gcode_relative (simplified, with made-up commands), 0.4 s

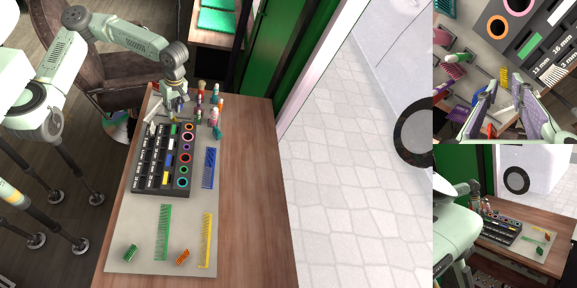R 601 196 88, 0 0 -100, -77 -64 0, 27. Base. Camera 683 -438 798, 11 57 -81, 99 4 16

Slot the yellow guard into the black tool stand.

G91 G1 X3.6 Y0.1 Z-17.0 A0.0 B0.0 C0.6 S26.5
